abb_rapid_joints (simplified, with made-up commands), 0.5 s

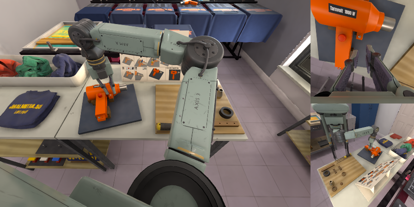R joints 3 109 -83 101 -71 94 52, 548 372 138, 3 -1 -100, 73 -68 3, 18. Torso joints 611. Base. Head 20 50. Camera 228 27 536, 60 22 -77, 34 -94 0
MoveAbsJ [3.4,109.2,-82.8,100.8,-71.3,93.9,52.2], v10, fine, tool0;
g_MoveTo 18.4;
Set_torso [610.8];
Set_base [0.0,0.0,0.0];
Set_head [20.0,50.0];

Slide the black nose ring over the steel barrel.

MoveAbsJ [26.5,103.8,-77.3,117.1,-75.9,97.2,17.5], v400, fine, tool0;
g_MoveTo 82.1;
Set_base [-0.1,-0.1,0.0];
